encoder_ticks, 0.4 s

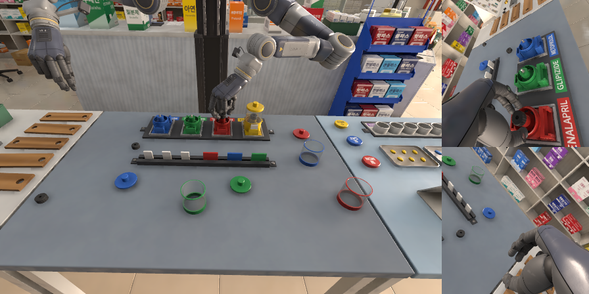R joints 98 97 -90 107 105 -51 -14, 414 -387 202, 0 0 -100, 94 33 0, 27, tips 15 26 125, 24 68 126, 6 67 125, -10 40 66, -21 39 60. L joints 55 62 -101 120 60 -58 1, 356 51 77, 0 1 -100, -42 91 1, 30, tips 15 -24 124, 24 -70 125, 6 -69 125, -10 -41 66, -22 -40 58. Torso joints 566. Base. Camera 982 36 445, -77 1 -64, 0 100 2
3168,3153,1022,3263,3247,1462,1887,27,15,26,125,24,68,126,6,67,125,-10,40,66,-21,39,60,2674,2753,900,3412,2728,1383,2060,30,15,-24,124,24,-70,125,6,-69,125,-10,-41,66,-22,-40,58,566,0,0,2048

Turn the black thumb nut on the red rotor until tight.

3167,3153,1022,3262,3247,1462,1887,27,15,26,125,24,69,126,6,68,126,-10,40,66,-21,39,59,2586,2531,892,3504,2203,1034,2659,30,15,-24,124,24,-69,125,6,-69,125,-10,-40,66,-21,-39,59,566,0,0,2048
